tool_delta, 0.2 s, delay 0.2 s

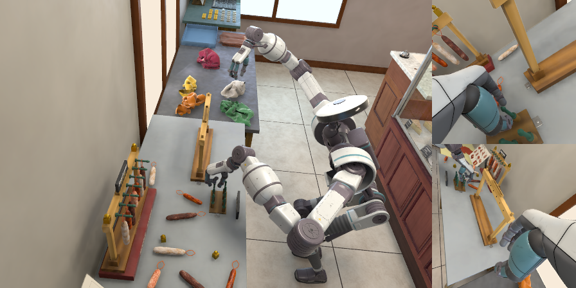R 215 987 1913, 0 100 0, -74 0 -68, 37, tips 22 29 153, 30 87 155, 6 86 154. L 93 1242 1234, 0 100 0, 100 0 -6, 13, tips 22 -35 153, 23 -81 155, 8 -55 93. Base. Camera 1332, 5 62 78, 100 -8 0

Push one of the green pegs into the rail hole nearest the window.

R500500500t500500500i500500500m500500500 L500500527500500500499t500500500i500500500m500500500 B500500500
